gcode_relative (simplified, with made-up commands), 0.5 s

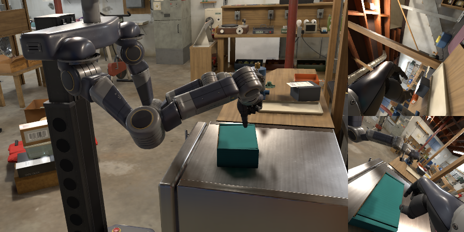R 578 -59 1001, 4 24 -97, 0 97 24, 12, tips 15 28 124, 15 65 126, 6 44 74, -10 40 66, -22 39 60. L 607 385 1001, 52 66 -54, -71 -1 -70, 18, tips 15 -23 124, 15 -70 126, 7 -43 74, -10 -40 66, -21 -39 59. Base. Camera 630 -1154 1438, -25 90 -36, 97 25 -5

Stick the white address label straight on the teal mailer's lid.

T1 G91 G1 X9.8 Y-3.1 Z0.8 A-1.0 B-4.7 C15.7 S12.6
T2 G91 G1 X-4.9 Y66.4 Z6.0 A-2.2 B-8.3 C19.3 S18.2
